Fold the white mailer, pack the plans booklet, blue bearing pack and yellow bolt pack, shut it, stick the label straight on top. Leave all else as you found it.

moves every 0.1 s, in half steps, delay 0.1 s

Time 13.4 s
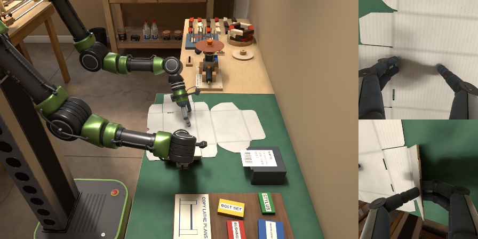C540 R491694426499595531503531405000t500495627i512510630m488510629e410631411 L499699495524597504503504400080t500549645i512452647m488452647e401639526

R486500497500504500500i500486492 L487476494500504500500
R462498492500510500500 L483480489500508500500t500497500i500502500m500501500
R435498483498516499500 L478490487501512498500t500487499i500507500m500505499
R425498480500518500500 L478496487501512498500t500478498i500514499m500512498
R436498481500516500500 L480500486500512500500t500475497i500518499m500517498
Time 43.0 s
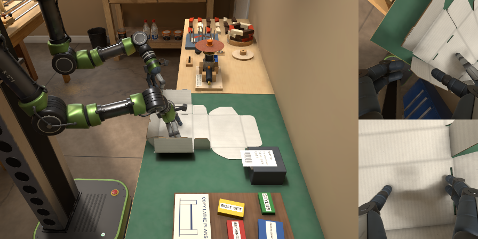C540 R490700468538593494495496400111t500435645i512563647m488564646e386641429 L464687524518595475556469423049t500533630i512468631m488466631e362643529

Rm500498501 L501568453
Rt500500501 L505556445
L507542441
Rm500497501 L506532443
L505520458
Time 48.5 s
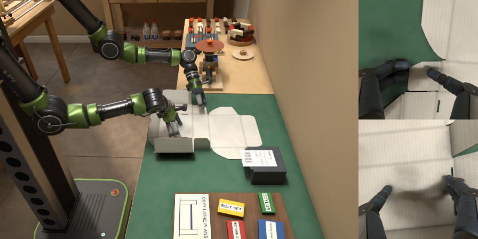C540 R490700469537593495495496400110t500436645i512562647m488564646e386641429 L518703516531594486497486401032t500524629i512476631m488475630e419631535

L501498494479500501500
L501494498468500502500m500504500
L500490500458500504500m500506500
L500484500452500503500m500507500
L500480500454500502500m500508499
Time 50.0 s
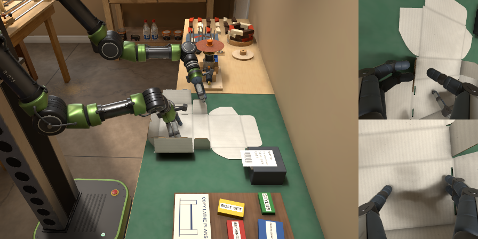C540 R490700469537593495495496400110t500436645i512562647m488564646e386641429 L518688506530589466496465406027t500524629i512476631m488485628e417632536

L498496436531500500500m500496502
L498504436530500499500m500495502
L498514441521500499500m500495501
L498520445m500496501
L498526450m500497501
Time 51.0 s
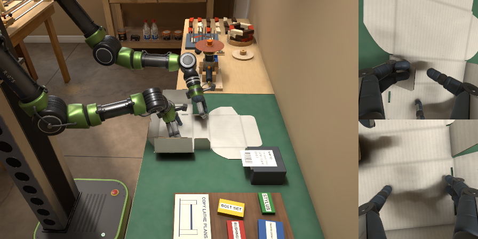C540 R490700469537593495495496400110t500436645i512562647m488564646e386641429 L517695487530594483497483402031t500524629i512476631m488476631e417632526

L496508516510500503500t500495500i500505500m500505500
L494506539517500506500i500505500m500506500
L490504555522500509500t500496498i500503498m500503498
L490506564524500510500t500492496i500506497m500506497
L491512563521502508500t500488493i500510496m500509496
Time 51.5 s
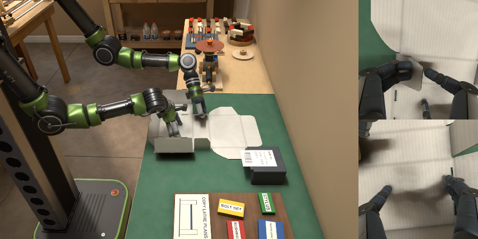C540 R490700468537593495495496400110t500436645i512562647m488564646e386641429 L516696494527596493497493400019t500518628i512482629m488483629e417632526

L494518557515502505500i500508498m500507498
L497520546t500493497i500506498m500506499
L499520533t500495499i500505499m500506500
L501514521t500496500i500505498m500507499
L501510512t500495500i500506498m500506499
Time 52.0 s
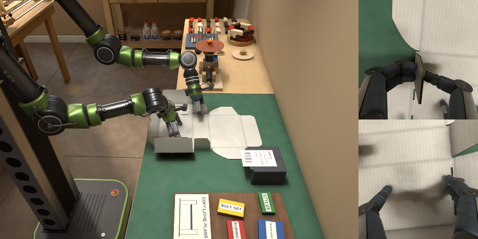C540 R490700469537593495495496400110t500436645i512562647m488564646e386641429 L515699503524597499496500400000t500508624i512491627m488491627e417632528

L501510507t500494499i500507498m500506498
Lt500494498i500508497m500506498
Lt500493498i500509497m500507498
L499510502t500493497i500510496m500508497
L491502500501500494500i500510495
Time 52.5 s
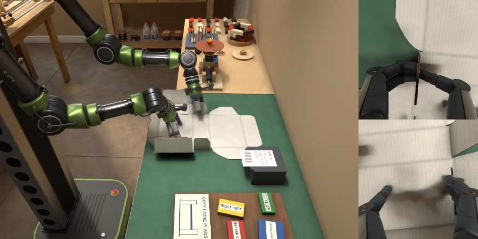C540 R490700469538593495495496400110t500436645i512562647m488564646e386641429 L515699504525597499496500400000t500507625i512492628m488492628e417632529

L482496500499500484500t500492496i500511494m500509496
L471490499500500478500
L460488500497500474500
L453490501498500472500
L451496500498500472500t500491496i500512493m500509495
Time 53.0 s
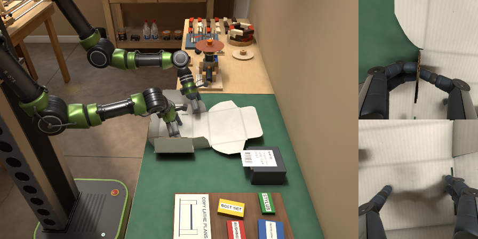C540 R490700469537593495495496400110t500436645i512562647m488564646e386641429 L511696504539592499497500400000t500507626i512492628m488493629e405638529

L448502501498500472500
L449510499498500472500
L449518499499502475500
L454524497498502477500
L463530497500500482500
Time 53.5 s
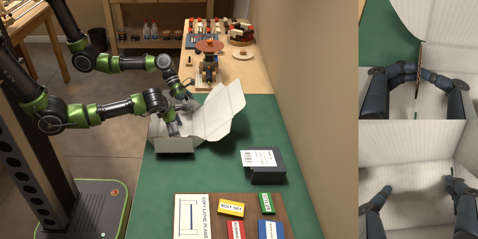C540 R490700469537593495495496400110t500436645i512562647m488564646e386641429 L504696504555583498497500400000t500507627i512493627m488493630e388643531

L473534496499500488500
L479538492
L484540492
L490534493500502500500
Lt500488492i500510497m500510494
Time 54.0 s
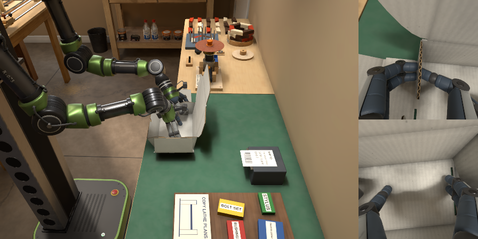C540 R490700469538592495495496400110t500436645i512562647m488565646e386641429 L500699504561579498497500400000t500507627i512492627m488492630e382643531

hold
L501520494
hold
Lt500490494i500512495
hold
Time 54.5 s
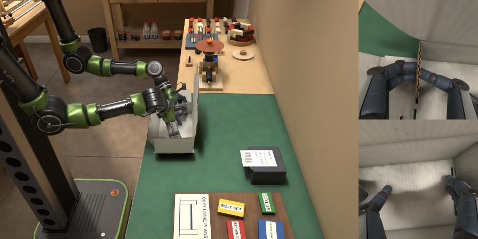C540 R490700469538592495495496400110t500436645i512562647m488565646e386641429 L499700504561579498497500400000t500506626i512491629m488491630e382644531

hold
hold
R494500495 L501516494499500502500
R492468494t500499501i500502500m500500501 L500516491
R485422495t500498501i500504500m500502501
R476384499t500506500i500497499m500495500
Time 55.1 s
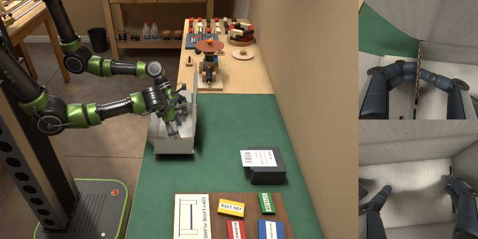C540 R489696468536593492495493400112t500435645i512564647m488565647e385641429 L499701503561579499497500400000t500506626i512491629m488491630e381644531

R445386504500502500500t500505500i500497499m500496500
R411416509504506500500m500491500
R377454514509508500500t500505500i500495500m500496500
R353482521512510499500m500496500
R341498523514510498500t500507501i500494501m500497501
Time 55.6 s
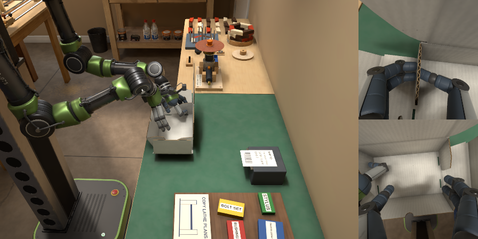C540 R471681470536593494492496400098t500442645i512558647m488557647e371644425 L499701503561579499497500400000t500506625i512491629m488491630e381644531

R346510522516510499500t500501500i500498500m500499500
R397536513512508499500t500507500i500495500m500495500
R456562507t500498499i500500499m500500499
R506568501t500498500i500501500
R531556500
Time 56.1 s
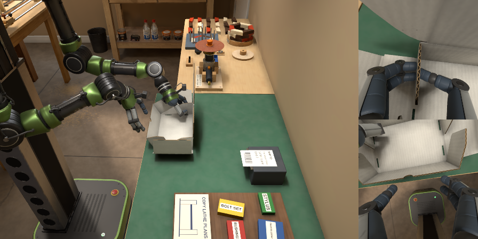C540 R453688473537593498487503401092t500445645i512554646m488554647e354643417 L499701503561579499497500400000t500506626i512491629m488491630e381644531

R544528497
R551504496 L498512495500502500500
R549490496 L497512492498502486500
R544488497 L499512488498502468500
R530492497 L498512486496502453500
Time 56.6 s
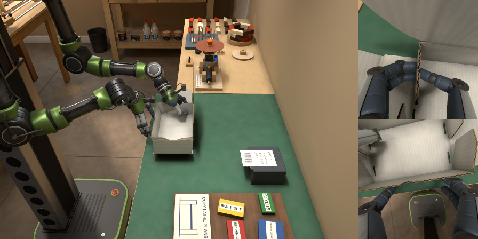C540 R463690473537593498487504401095t500444646i512556647m488555646e361644421 L500701502569573498497500400000t500506626i512491630m488491630e379644531

R514490498t500495500i500504500m500505500 L497510487498500450500
R496462494503500499500t500484499i500513500m500513500 L496510491499500462500
R488428483505498498500t500479498i500515500m500516500 L494510495
R499402462514494498500t500481497i500517498
R518392437523490498500t500490498i500512498
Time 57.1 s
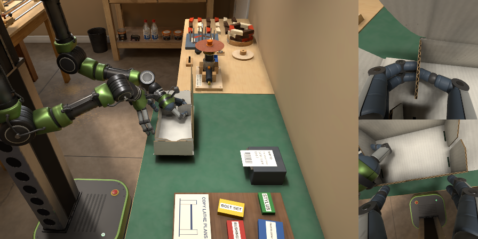C540 R463681471537593502488507401126t500424644i512572647m488571646e361644421 L500701501580560498497501400000t500506626i512491631m488491629e374644532

R542394416530488497500t500501501i500502500
R561402405533488496500t500505502i500497501
R581426400527490496500i500495501
R598450397517492497500t500503501 Li500512492m500510495
R605478401510496498500
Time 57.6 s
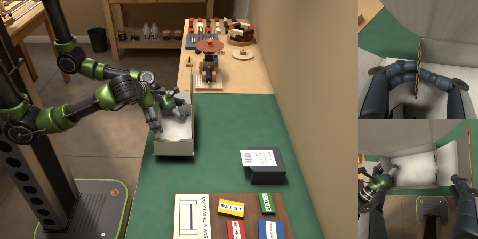C540 R475663453538590522496526404126t500426645i512572647m488572646e371644422 L500701501580560499498501400000t500506626i512492630m488491629e374644532

R600498407
R578520420
R553532435
R528528458
hold
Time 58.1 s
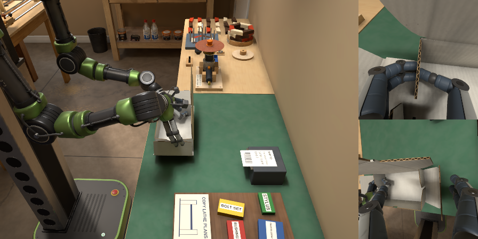C540 R491667437538589525496528404126t500426646i512572646m488572646e386641419 L500701501580560499498501400000t500506626i512492630m488491629e374644532

R504506493
Li500512491
hold
hold
R498530495516502499500t500502501i500497501m500498501
R497558487534504499500t500507502i500494502m500494502
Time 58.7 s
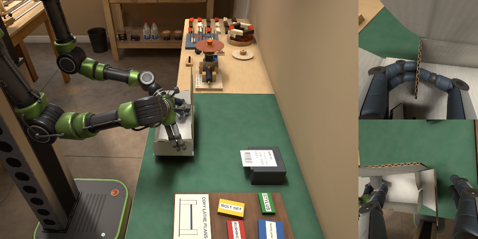C540 R491668437538589526496529404126t500427646i512572646m488572647e386641419 L500701501580560499498501400000t500506626i512492630m488491629e374644532

R496580480555504498500t500504501i500498501m500498501
R496582480569504496500t500510503i500493502m500492502 Li500513490m500509496
R497570492576504495500t500499499i500499499m500499499
R499550506577504494500t500500498i500498499m500498499
R502514519572502494500t500498497i500499498m500500498
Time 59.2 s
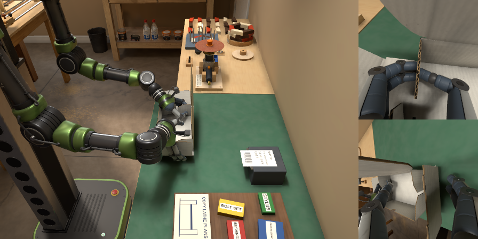C540 R491682435540569561495568427116t500433647i512566648m488566648e387641415 L500701501580560499498501400000t500506626i512492630m488491629e374644532

R500484527565502495500t500501499i500498499m500498499
R502460532560502496500t500504500i500496500m500496500
R500456536555502496500t500506501i500496501m500496501
R502464537547500496500t500516502i500488502m500488502
R501478534535500497500t500519503i500486503m500484503
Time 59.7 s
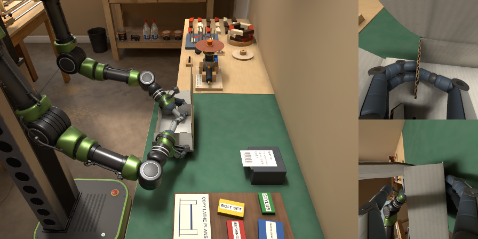C540 R491677441542540582497591458109t500437646i512562647m488564647e391640413 L500701501580559499498501400000t500506626i512491630m488491629e374644532

R502492528523500498500t500511502i500492501m500490502
R501500521t500503499i500496499m500493500
R502506514t500500499i500498499m500493500
R502508514501502498500t500502498i500497499m500490500 Li500514488m500508497
R503510513t500506499i500494500m500486501
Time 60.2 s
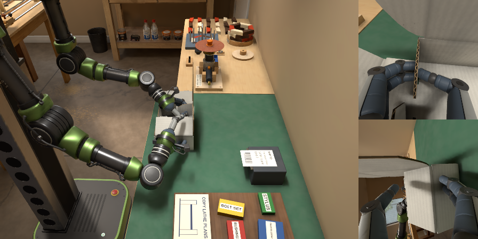C540 R492675444543529586497595469087t500450647i512550648m488559647e393639413 L500701501581559498498501400000t500505626i512491630m488491629e374644532

R502510514498502499500t500508499i500493499m500485501
R502510510t500510499i500490499m500483501
R501512512t500512498i500489498m500480500
R501512512500502500500t500512498i500489499m500479500
R502512514t500510498i500491499m500480500
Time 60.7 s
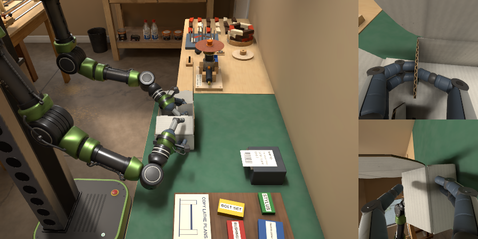C540 R492677444544531585497594467063t500464645i512538646m488549646e393639414 L500701501581559499498501400000t500505626i512490630m488491630e374644532

R501512516499502497500t500509498i500492498m500482499
R501512516t500507498i500494497m500486498 Lt500492495i500517488
R500512518t500505497i500495497m500489498
R501512516500500500500t500504497i500496497m500492498
R501512516500500500500t500503497i500497497m500494499
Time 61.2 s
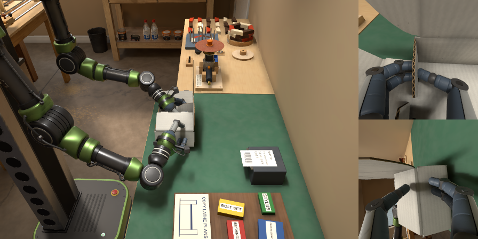C540 R492679445545532583498594465037t500475642i512528643m488531642e393639414 L500701501582558498498500400000t500505625i512489630m488491630e373644532

R501512516497502501500t500503497i500497497m500495499
R502512519489502499500t500503496i500498497m500496499
R500512522476502499500t500501497
R501516530453504501500t500497498i500503498m500501500 Li500518487m500508498
R501518534433506500500t500493500i500506499m500503501
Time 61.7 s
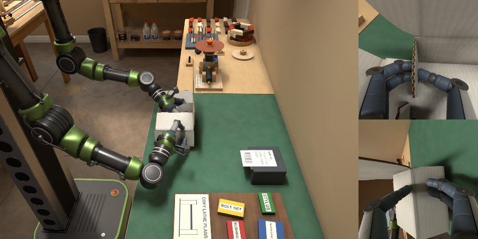C540 R493682446546542578497589454031t500478637i512524639m488528638e390640415 L500701501582558498497500400000t500505626i512489630m488491630e373644532

R500522536418506499500t500504490i500494490m500490491
R502524532411506498500t500505491i500493491m500488492
R503528526408506496500t500505492
R504532518409506495500t500501499i500499499m500492498
R503536513411506494500t500498503i500501503m500499502
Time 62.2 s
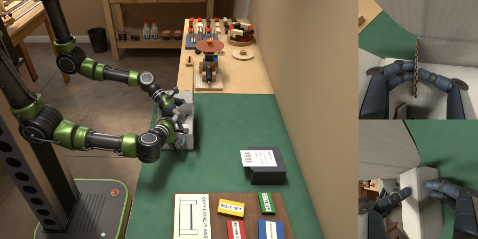C540 R493687450547576545495553415029t500479628i512521630m488529632e380643420 L500701501582558498498501400000t500505626i512490630m488491631e373644532

R503538508419504493500t500496505i500501504m500504504
R502538501432504493500t500496503i500501502m500505505
R502538496451504491500t500506497i500495497m500502499 L494508499
R506532492479504483500t500515490i500488493m500493495
R509524491504502478500t500522485i500483491m500485492
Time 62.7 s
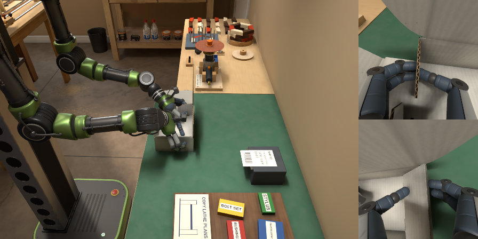C540 R494695450553585504494508401029t500480629i512523631m488530634e377643423 L500701501581558499499501400000t500505626i512491630m488491631e373644532

R507518490510502480500t500519487i500483492m500485494 Lt500492496i500516487m500509496
R504514493504502487500t500514493i500482494m500488493
R502512492496500494500i500482495
R502514492492500498500
R502514492491500500500t500513494
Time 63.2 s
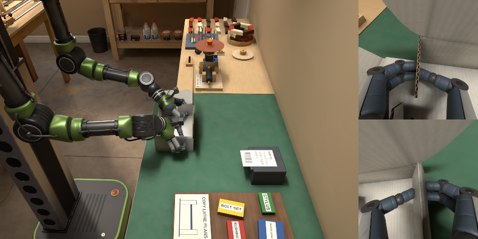C540 R495697448561579505494511401014t500488625i512518628m488520628e375643423 L500701501581558499498501400000t500505626i512491630m488491631e374644532

R502516492489500499500m500495497
R501516489489500499500
R501518489491500500500
R501516489493498501500
Rt500510495m500498500
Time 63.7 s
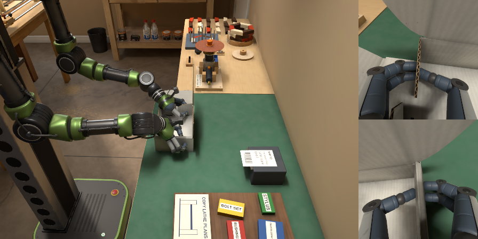C540 R495698447562579499494504400009t500490624i512516628m488517626e374643423 L500701501581558499499501400000t500505626i512491630m488491631e374644532

hold
Rt500511493i500488495m500498500
hold
hold
R498512495501500494500t500508497i500490497m500501501
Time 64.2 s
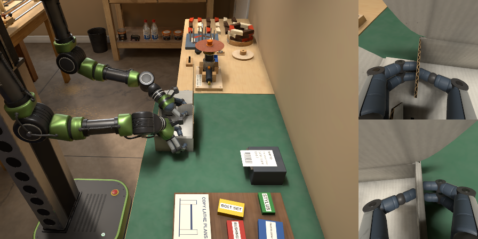C540 R495698447561579498494502400008t500490624i512515628m488516626e375643423 L500701501581558500499501400000t500505626i512491630m488491631e373644532

R496512498500500487500t500506498i500492498m500503501
R496514500499500479500t500505499i500493498m500504501
R493514501500500478500t500504499i500494498m500503501
R493518501499500479500t500503500i500494498m500503501
R494520499499500484500t500502500
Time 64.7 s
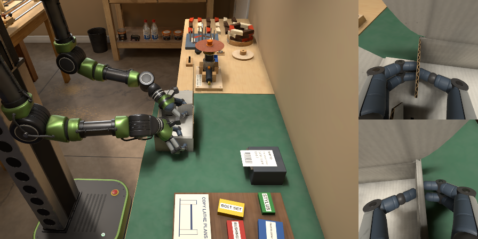C540 R495698448569572498494503400010t500490624i512516629m488520627e370644423 L500701501581558499499501400000t500505626i512491630m488491631e373644532

R494522499498500486500t500504500i500492498m500500501
R494528499498500486500i500492498
R494532499499498484500 Lm500510495
R495536497498498481500
R495536497500496482500t500503500i500491498
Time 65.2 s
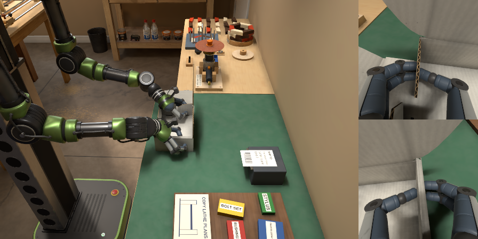C540 R495698448574567495492501400009t500492625i512517630m488520628e369644423 L500701501582558499499501400000t500505626i512491630m488491631e374644532

Rm500499500
hold
hold
hold
hold
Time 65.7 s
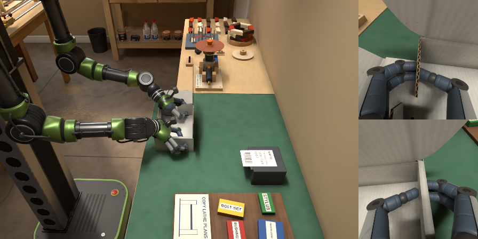C540 R496698448577563493493498400008t500494626i512518631m488520628e368644423 L500701501582558500499501400000t500505626i512491630m488491631e373644532

R488540496509498496500
R488544496508498493500
R487546496509496491500
R487548494508496488500
R486550493m500499500
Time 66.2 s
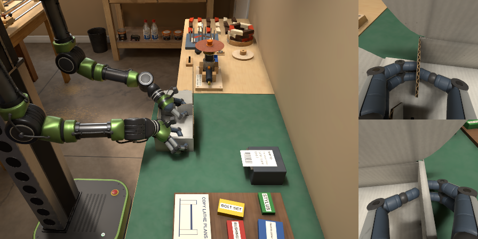C540 R496698449580559494493499400009t500494625i512520632m488522629e368644423 L500701501582558500500501400000t500505626i512490630m488491631e373644532

hold
hold
hold
hold
hold
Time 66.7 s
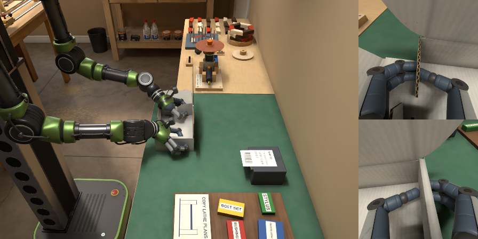C540 R496699449581557492491498400010t500494625i512520632m488522629e368644423 L500701501582558501500501400000t500505626i512491630m488491631e373644532

R485538490510494503500
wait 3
R504502497500500500500 L504502497500500500500
hold
R503502499 L502502496
Rt500502499i500489496m500497499
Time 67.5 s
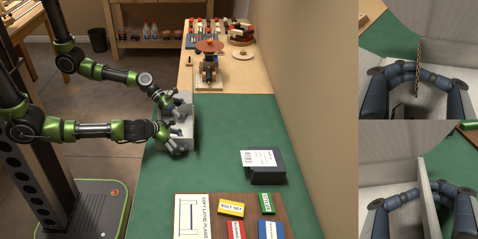C540 R496700448579560488488497401007t500494625i512518632m488520629e368644423 L500701501581558502502502400000t500505626i512491629m488491631e373644532

hold
R501500503504494497500t500505497i500486494m500495498 Lt500490493i500517486m500512493
R499498502504494502500t500510493i500481490m500491496 L499504497500504496500t500489493i500518486
R497496501503494508500t500511492i500479489m500489495 L499506497
R499496502503494513500i500478489m500488495 L499506497498502495500t500489493m500513493
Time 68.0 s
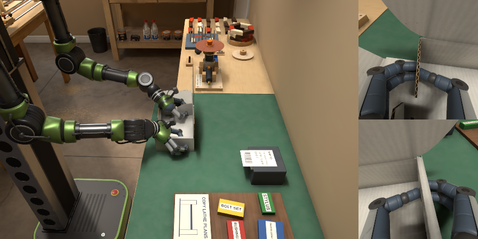C540 R496700448580560489488497401003t500498624i512518632m488519629e368644423 L500701501582558502501502400000t500505626i512491629m488491631e372644532

R497496501504494520500t500509494
R496498503504494524500
R496498503504494529500i500478488
R496498503504494529500
R497498501504494527500m500488493
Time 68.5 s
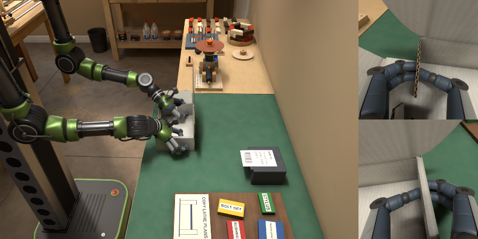C540 R496699448572569490490497401003t500498625i512517632m488518630e371644423 L500701501582558502502502400000t500505626i512491629m488491631e372644532

R498498499506494519500
R499496497510492512500
R497496496513490506500
R498496495512490504500
R497496496508492502500t500511491i500481490m500491494
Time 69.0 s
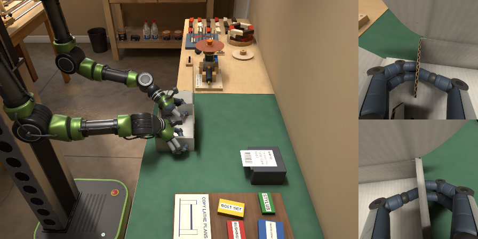C540 R496699448565576497494501400003t500496626i512516631m488517629e374644423 L500701502582558502502502400000t500505626i512491629m488491631e372644532

R499498497t500509494i500484492m500494496
Rt500508494i500485493m500496497
Rt500510493i500484492m500494497
Rt500512491i500482491m500493496
Rt500513489i500481490m500492495
hold
Rt500514490m500491495
R499500497501500498500t500512492i500482491m500493496
R497500496499502493500t500511493i500483492m500494497
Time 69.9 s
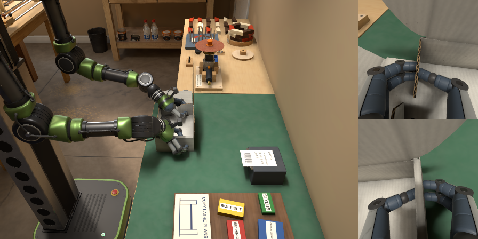C540 R496699447565576500497504400003t500495626i512515631m488516628e374644423 L500701502582558502502502400000t500505626i512491629m488491631e373644532

R497500496499504488500t500510494i500484493m500495498
R496502494498504486500i500485493
R498506495498504486500t500510494m500496498
R499508497498502486500i500486493 L499506497
R499514497499500484500t500510493
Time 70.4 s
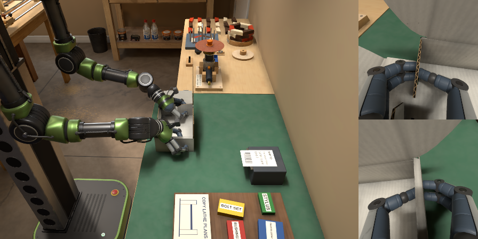C540 R495699447570572498494503400004t500494627i512514632m488516629e371644423 L500701501582558502502502400000t500505626i512491629m488491631e373644532

R499518497498500481500m500497498
R499522497497500479500 Li500517487m500513492
R499528497498500477500t500509494i500485492m500496498
R497528496499498475500
Ri500486492
